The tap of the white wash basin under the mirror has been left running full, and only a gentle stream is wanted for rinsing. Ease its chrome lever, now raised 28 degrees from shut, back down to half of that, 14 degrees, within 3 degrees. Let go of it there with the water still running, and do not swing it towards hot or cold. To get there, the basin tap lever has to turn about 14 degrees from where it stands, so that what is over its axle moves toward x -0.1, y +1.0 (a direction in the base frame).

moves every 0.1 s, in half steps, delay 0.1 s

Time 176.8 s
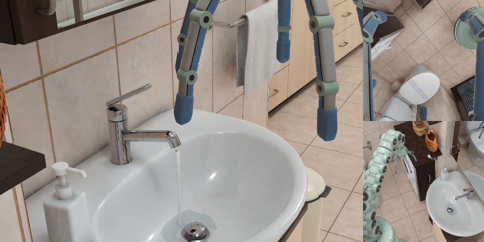C524 R517543368500600500580500440182t500400692i595469692m559581692r441581692l405469692e567465378

hold
Rt500511505i495502503m497495503r503495503l505502503
Rt500553514i474508510m484478510r516478510l526508510
Rt500598508i444518514m465452514r535452514l556518514
Rt500625483i430523509m459443510r541443510l570523509
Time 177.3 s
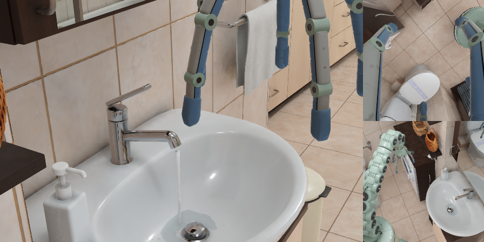C524 R517543368500600500580500440139t500437704i579474699m549567699r451567699l421474699e567465378

Rt500609459i441519502m464451502r536451502l559519502
Rt500562466i469510498m480473498r520473498l531510498
Rt500515490i492503499m493491499r507491499l508503499
Rt500496503i499500499m499498499r501498499l501500499
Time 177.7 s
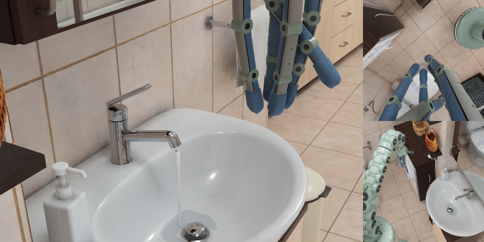C524 R517543368500600500580500440048t500564668i512496704m508511704r492511704l488496704e567465378

Rt500481513i495502489m497495488r503495488l505502489
Rt500460520i495502461m497496461r503496461l505502461
Rt500449519i499500439m500500439r500500439l501500439
Rt500460508i508497445m504506445r496506445l492497445
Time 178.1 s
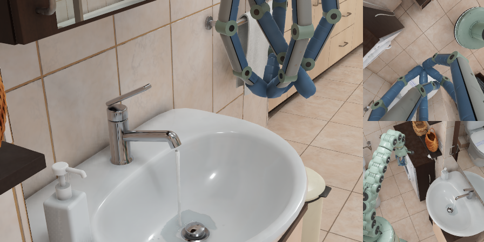C524 R517543368500600500580500440019t500532687i506498678m505506679r495506679l494498678e567465378

Rt500466509
Rt500467516m498498482r502498482
Rt500495499i502499496m501501495r499501495l498499496
Rt500495501
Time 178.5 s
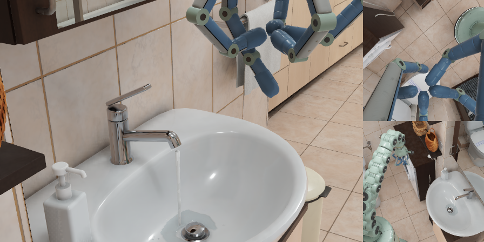C524 R517543368500600500580500440011t500506690i514495635m508512637r492512637l486495635e567465378

R497502513503500501500
R493506530506502503500
R486510552511504508500
R481512568514504511500
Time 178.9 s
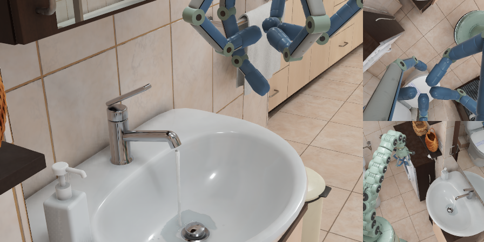C524 R516544372498600503579503439008t500500692i515495633m509513633r491513633l485495633e567465378

R481516582519504510500
R477518591520504512500
R477518595521506514500
R477520595521506514500
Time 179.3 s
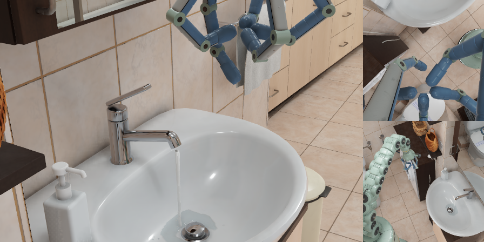C524 R511547391491598516577517438008t500500692i515495633m509513633r491513633l485495633e569463383

R476520593523506513500
R476522593523506513500
R474522594522504516500
R477524595522504516500
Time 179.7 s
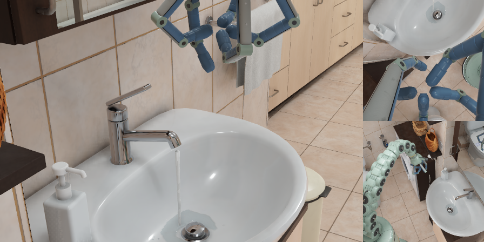C524 R505551411483594531572533439008t500500692i515495633m509513633r491513633l485495633e569465388

R476522593521506514500
R475524592523506513500
R473526592523506515500
R474526594522504516500
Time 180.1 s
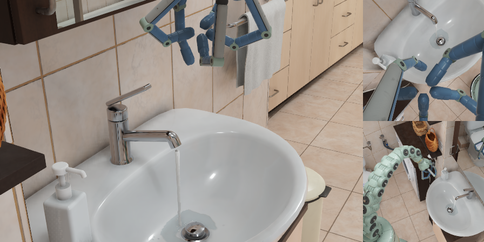C524 R499556432476586545566549442008t500500692i515495633m509513633r491513633l485495633e567469393

R472528593521504514500
R474532594521506514500
R473534591522506516500
R473534592522504516500
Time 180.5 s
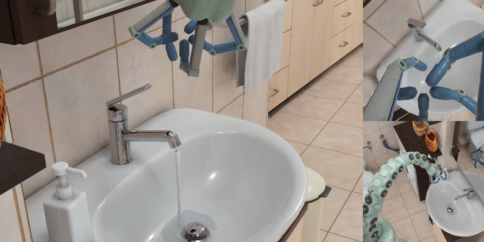C524 R493561452471576559558562448008t500500692i515495633m509513633r491513633l485495633e563477398

R472534584521504514500
R476534575517504511500
R477530557514502511500
R484526542512502510500
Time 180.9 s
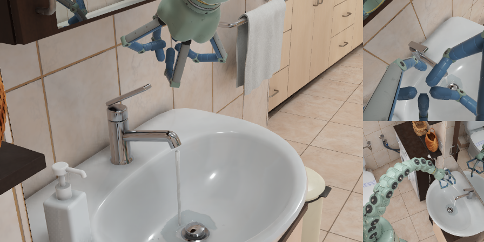C524 R488567470468565569551573455008t500500692i515495633m509513633r491513633l485495633e558488404

R489520526508500507500
hold
hold
R500500500
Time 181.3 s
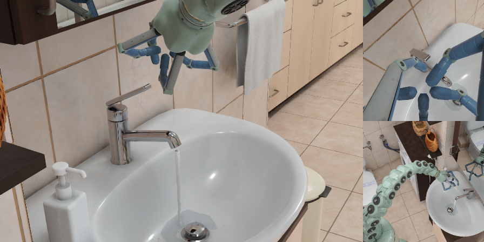C524 R486570474465560572549577459008t500500692i515495633m509513633r491513633l485495633e556494407

hold
R499502503
R496508513502502499500
R490514525
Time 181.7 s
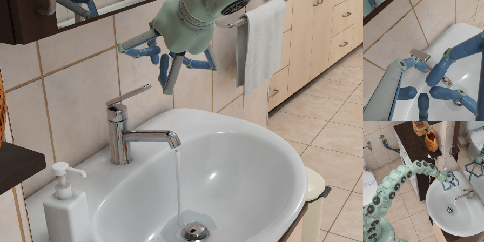C524 R486570475465560572548577459008t500500692i515495633m509513633r491513633l485495633e556495407

R484522535
R478528541
R476532544
R475534542
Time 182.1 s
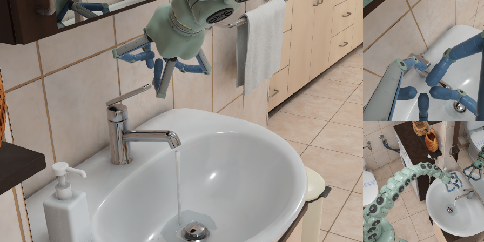C524 R482575483467560573549577458008t500500692i515495633m509513633r491513633l485495633e553501413

R474532536
R477532530
R481530521
R489528513
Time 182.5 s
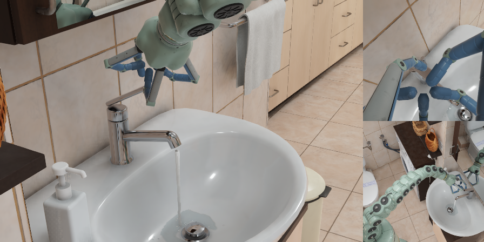C524 R478582490467561572549577458008t500500692i515495633m509513633r491513633l485495633e549510419

R496522505
R499520498
R503516496
R504514495
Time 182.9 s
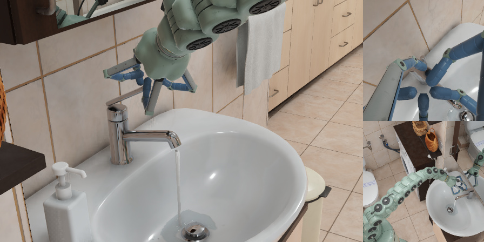C524 R477587491467560573548577459008t500500692i515495633m509513633r491513633l485495633e548515421

R507512496
R507514496t500502499
R507516496
R507516496
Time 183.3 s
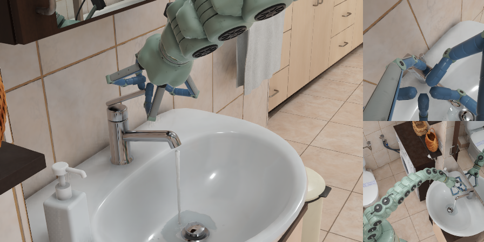C524 R478589490466560573548577459009t500498692i515495633m509513633r491513633l485495633e548516420

R507516496t500503498
R505514497
R504510498
R504506498t500504499
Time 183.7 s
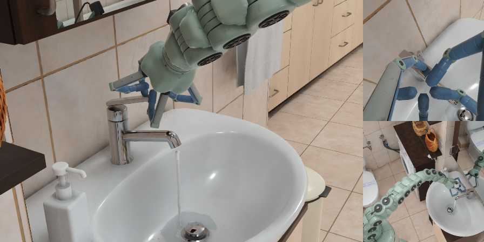C524 R479592489466560573548577459009t500499692i515495633m509513633r491513633l485495633e549517420

R502504499
hold
hold
hold
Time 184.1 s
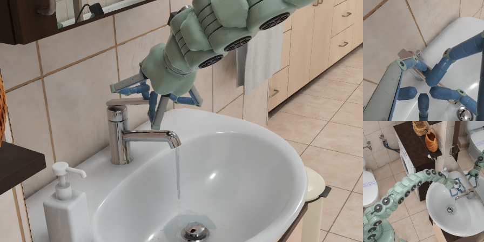C524 R479593489466560573548577459008t500500692i515495633m509513633r491513633l485495633e549518420

Rt500503498
hold
hold
hold
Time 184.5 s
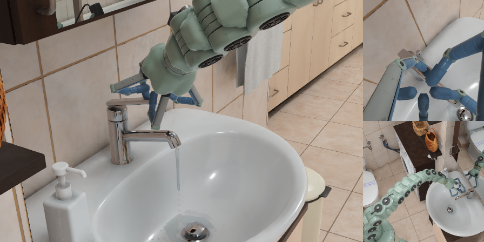C524 R479593489466560573548577459008t500501691i515495633m509513633r491513633l485495633e549518420

R501490497
R503476494498498501500t500502499
R509462482
R516454469t500498501
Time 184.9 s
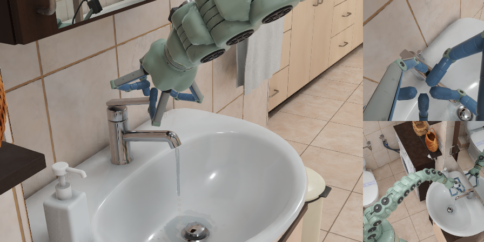C524 R480590488465560572548577459010t500503690i515495633m509513633r491513633l485495633e549515420

R523450448
R530452433t500498501
R537458423
R537466418
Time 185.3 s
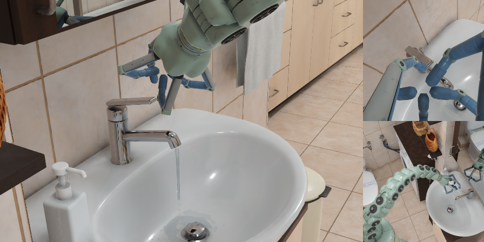C524 R487579475464560572548578459008t500500691i515495633m509513633r491513633l485495633e555500407

R531472425
R529480438
R519488454
R512494467499502498500
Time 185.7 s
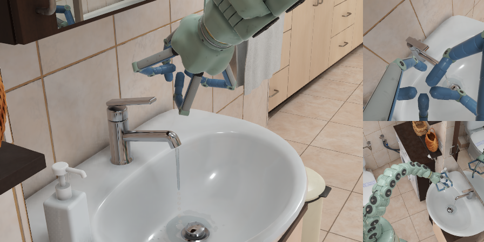C524 R492575463464560572548578459008t500500691i515495633m509513633r491513633l485495633e559494398

R506496481
R502498495
hold
hold
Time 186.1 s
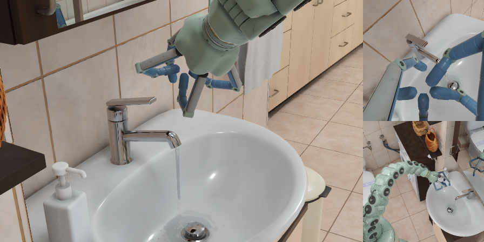C524 R493574460465560572548577459008t500500691i515495633m509513633r491513633l485495633e560493394

hold
hold
hold
hold
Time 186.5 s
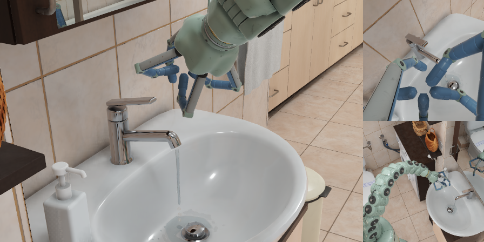C524 R493574460465560572548577459008t500500691i515495633m509513633r491513633l485495633e560493394

hold
hold
hold
hold
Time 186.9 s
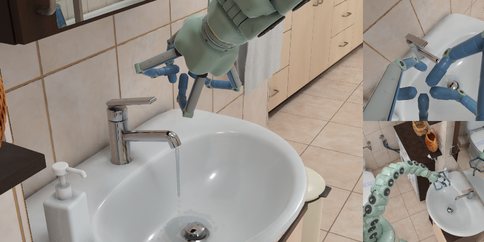C524 R493574460465560572548577459008t500500691i515495633m509513633r491513633l485495633e560493394

hold
hold
hold
hold
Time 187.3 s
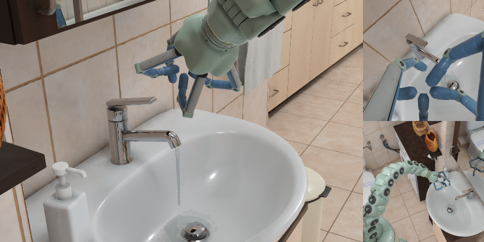C524 R493574460465560572548577459008t500500691i515495633m509513633r491513633l485495633e560493394

hold
hold
hold
hold
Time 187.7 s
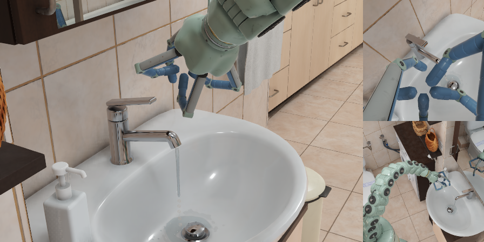C524 R493574460465560572548577459008t500500691i515495633m509513633r491513633l485495633e560493394

done
